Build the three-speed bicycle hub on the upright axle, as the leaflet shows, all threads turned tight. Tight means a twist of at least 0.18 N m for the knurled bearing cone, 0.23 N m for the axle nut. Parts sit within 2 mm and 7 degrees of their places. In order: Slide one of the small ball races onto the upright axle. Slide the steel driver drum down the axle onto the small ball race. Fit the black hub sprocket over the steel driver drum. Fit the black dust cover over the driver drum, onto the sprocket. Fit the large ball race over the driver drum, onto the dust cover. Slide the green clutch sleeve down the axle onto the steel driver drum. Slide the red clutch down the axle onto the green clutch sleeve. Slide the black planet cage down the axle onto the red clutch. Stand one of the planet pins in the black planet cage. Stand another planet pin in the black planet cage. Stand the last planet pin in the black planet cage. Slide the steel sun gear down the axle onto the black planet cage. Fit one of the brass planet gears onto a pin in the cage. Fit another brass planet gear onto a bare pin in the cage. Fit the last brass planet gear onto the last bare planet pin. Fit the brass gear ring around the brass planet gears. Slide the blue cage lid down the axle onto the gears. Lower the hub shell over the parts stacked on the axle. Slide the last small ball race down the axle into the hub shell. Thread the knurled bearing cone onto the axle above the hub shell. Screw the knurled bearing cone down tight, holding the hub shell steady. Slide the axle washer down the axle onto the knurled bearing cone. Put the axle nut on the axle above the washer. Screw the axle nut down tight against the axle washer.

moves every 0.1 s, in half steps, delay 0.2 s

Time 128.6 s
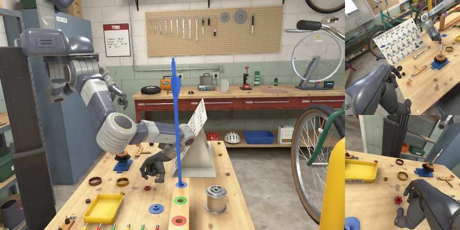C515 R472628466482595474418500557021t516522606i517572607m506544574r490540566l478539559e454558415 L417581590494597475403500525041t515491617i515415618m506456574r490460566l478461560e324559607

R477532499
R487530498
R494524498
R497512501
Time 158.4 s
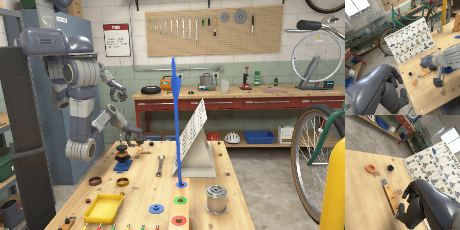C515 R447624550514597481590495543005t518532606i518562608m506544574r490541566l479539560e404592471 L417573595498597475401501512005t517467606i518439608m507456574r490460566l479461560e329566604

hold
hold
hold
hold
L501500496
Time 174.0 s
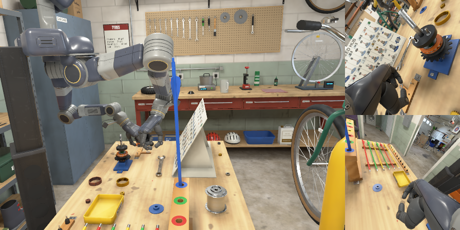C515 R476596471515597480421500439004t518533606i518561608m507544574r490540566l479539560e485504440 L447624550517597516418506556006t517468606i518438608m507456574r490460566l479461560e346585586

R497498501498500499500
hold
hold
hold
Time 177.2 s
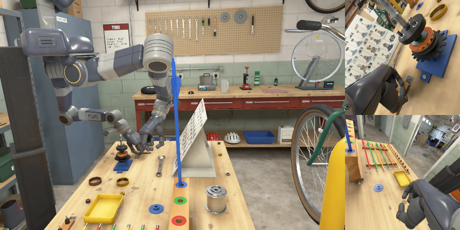C515 R477597471516597479420500440004t518533606i518561608m507544574r490540566l479539560e485504440 L448634546517597516418505556000t517463607i519446608m507456574r490460566l479461560e347586583

Li500502499m500500497r500500497
Lt500498500i500502500m500500497r500500497l501499498
Lm500500497r500499498
Ll500499498
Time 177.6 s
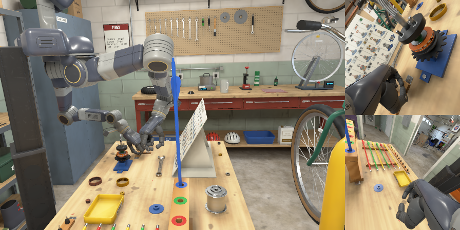C515 R477597471516597479420500440004t518533606i518561608m507544574r490540566l479539560e485504440 L448634546517597516418505557000t518463605i519446607m507456571r490460563l479461557e347586583

Lr500499499
L497494501
L497484501
L498476499
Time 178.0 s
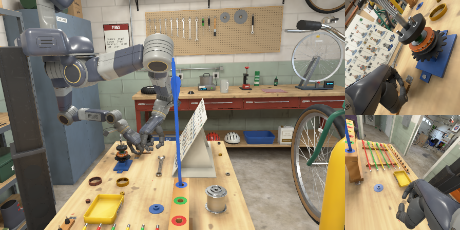C515 R477597471516597479420500440004t518533606i518561608m507544574r490540566l479539560e485504440 L448634546517597516418505556000t518463606i519447608m507456568r490459561l479460555e347586583

L498470499500502500500
L497470493500510500500
L498474484500522500500e515496513
L500478478500530500500
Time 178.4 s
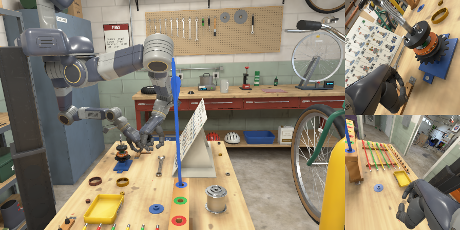C515 R477597471516597479420500440004t518533606i518561608m507544574r490540566l479539560e485504440 L448628546517597515419505558000t518463606i519447608m507456568r490459561l478460555e348586584

L500478476500534500500
L500476476498536499500
L498476477498536499500
L498476474498536499500
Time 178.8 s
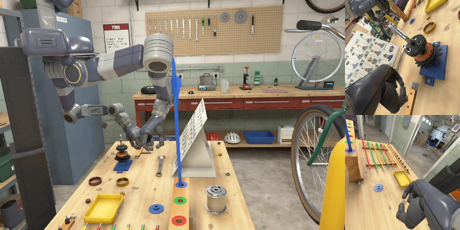C515 R477597471516597479420500440004t518533606i518561608m507544574r490540566l479539560e485504440 L448624542520597512432505573000t518463606i519447608m507456568r490459561l478460555e353584588

L498476474498536499500
L500476476500536500500
L500476476500534500500
L498476474497534501500
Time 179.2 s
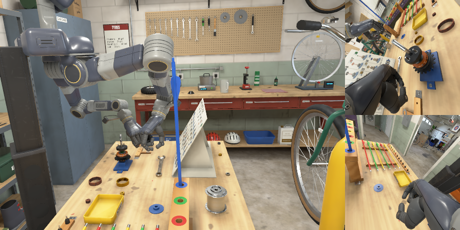C515 R477597471516597479420500440004t518533606i518561608m507544574r490540566l479539560e485504440 L449619536523597505455506589000t518463606i519447608m507456568r490459561l478460555e362579596

L497478476497536501500
L497476476498536499500
L498476477500536500500
L498476477500536500500
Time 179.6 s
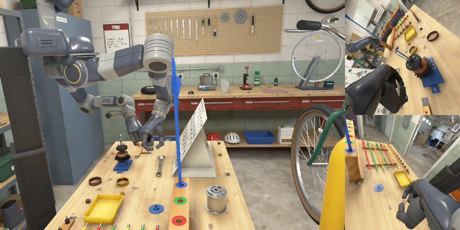C515 R477597471516597479420500440004t518533606i518561608m507544574r490540566l479539560e485504440 L449613530523597497484506598000t518463606i519447608m507456568r490459561l478460555e375573601

L497476476498536499500
L495476475497536501500
L492476476499536502500
L490476479500536500500e547474495
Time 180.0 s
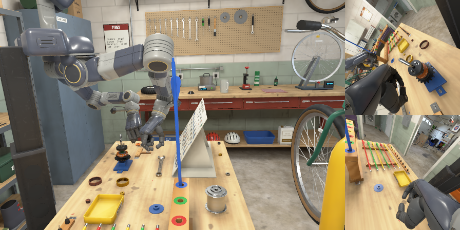C515 R477597471516597479420500440004t518533606i518561608m507544574r490540566l479539560e485504440 L449608525522597492508507599000t518463606i519447608m507456568r490459561l478460555e383569601

L486478481498534499500e539476495
L482484483497534501500
L478490485497534501500
L479496488499534502500
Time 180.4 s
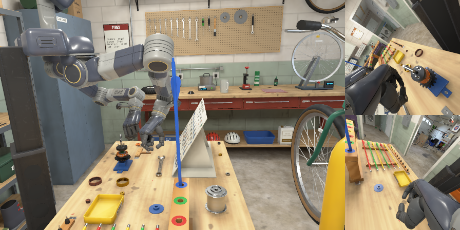C515 R477597471516597479420500440004t518533606i518561608m507544574r490540566l479539560e485504440 L447603519518597485535508593000t518463606i519447608m507456568r490459561l478460555e393564600

L479502488499536502500
L481504489499536502500
L481506492500536500500
L481508492500536500500e530486481
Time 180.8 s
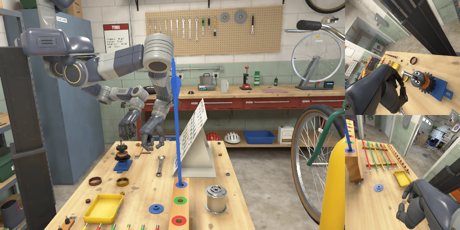C515 R477597471516597479420500440004t518533606i518561608m507544574r490540566l479539560e485504440 L443602516512597479562510578000t518463606i519447608m507456568r490459561l478460555e401561595

L482508490499536502500e531484480
L484508492499532502500
L486508493500528500500
L488504497500520500500
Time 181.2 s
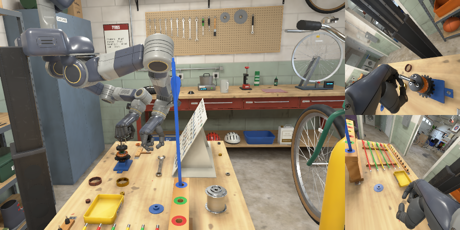C515 R477597471516597479420500440004t518533606i518561608m507544574r490540566l479539560e485504440 L439604514506597476579510561000t518463606i519447608m507456568r490459561l478460555e406559592

hold
L496500499
hold
hold
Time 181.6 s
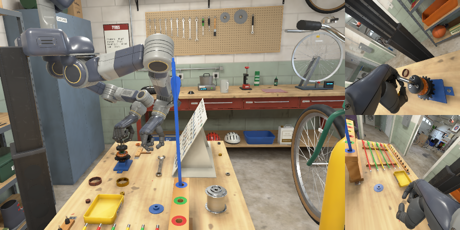C515 R477597471516597479420500440004t518533606i518561608m507544574r490540566l479539560e485504440 L437605513502597475587511549000t518463606i519447608m507456568r490459561l478460555e409558589

L492506502
L488514504
L489516505
L492514504
L494510501
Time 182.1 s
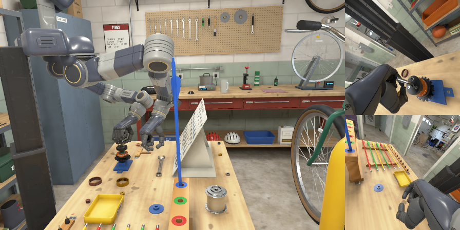C515 R477597471516597479420500440004t518533606i518561608m507544574r490540566l479539560e485504440 L436607513502597476587511549000t518463606i519447608m507456568r490459561l478460555e408559589

hold
L497502498
L497502498
L496502499
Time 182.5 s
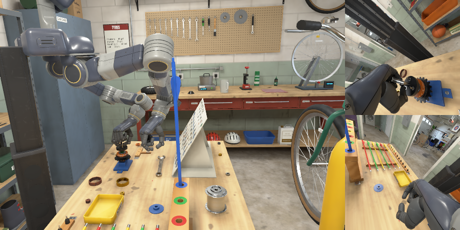C515 R477597471516597479420500440004t518533606i518561608m507544574r490540566l479539560e485504440 L435609513502597475587511549000t518463606i519447608m507456568r490459561l478460555e407561589

L497504501
L497506501
L497506501
hold
